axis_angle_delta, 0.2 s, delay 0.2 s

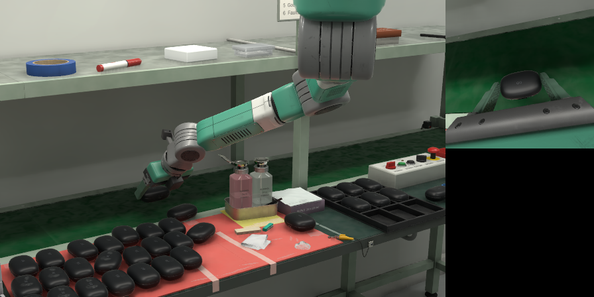R 681 -8 67, 70 8 -71, 12 -99 0, 83. Camera -801 718 639, 81 -51 -27, -53 -85 0

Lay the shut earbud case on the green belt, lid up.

position: 0.5 0.2 -4.3; rotation: -0.24 -0.84 -0.48 0.2; gripper: 7.5
